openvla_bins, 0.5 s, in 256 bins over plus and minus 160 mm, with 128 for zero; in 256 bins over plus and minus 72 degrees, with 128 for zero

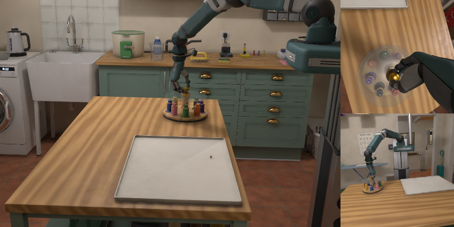R 77 -127 1918, 50 68 54, -70 69 -21, 20, tips 15 32 123, 23 67 125, 6 67 125. Base. Camera 1469, 2 -95 -31

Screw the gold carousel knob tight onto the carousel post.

129 128 129 126 230 160 12 127 127 129 128 128 128 128 128 128 128 128 128
